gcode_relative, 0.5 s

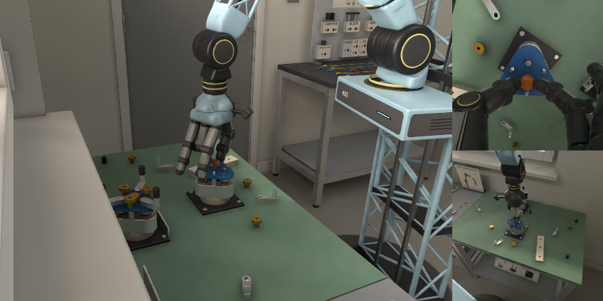R 598 80 130, -2 -2 -100, 74 68 -3, 16, tips 0 -22 176, 30 94 176, 0 18 178, -30 105 172. Base. Camera 792 1020 562, -21 -89 -40, -98 22 2

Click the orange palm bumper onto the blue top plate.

G91 G1 X0.4 Y0.4 Z-10.4 A0.1 B-0.2 C0.3 S1.1
